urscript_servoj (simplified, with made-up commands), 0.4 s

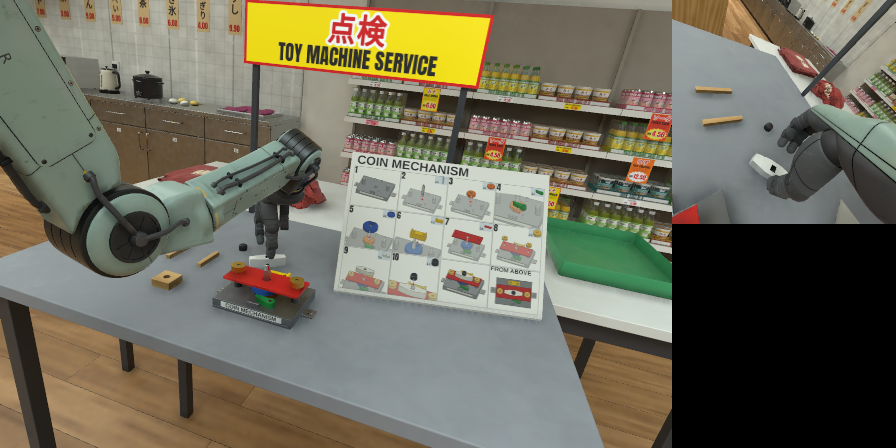R joints 29 18 86 29 -80 -50, 627 -176 50, 0 1 -100, 92 38 0, 51, tips 20 21 149, 31 91 150, 8 92 150, -13 49 80. Torso joints 773. Base. Camera -176 -342 419, 94 2 -35, 6 -99 10
servoj([0.5033, 0.3200, 1.4960, 0.5018, -1.4040, -0.8720])
rq_move(142)
set_thumb([0.020, 0.021, 0.149])
set_index([0.031, 0.091, 0.150])
set_middle([0.008, 0.092, 0.150])
set_ring([-0.013, 0.049, 0.080])
set_torso([0.773])
set_base([0.000, 0.000, 0.0000])

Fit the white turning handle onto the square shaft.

servoj([0.5064, 0.3113, 1.4337, 0.5057, -1.3454, -0.9204])
rq_move(182)
set_thumb([0.020, 0.032, 0.149])
set_index([0.031, 0.082, 0.150])
set_middle([0.008, 0.083, 0.150])
set_base([0.000, 0.000, -0.0001])
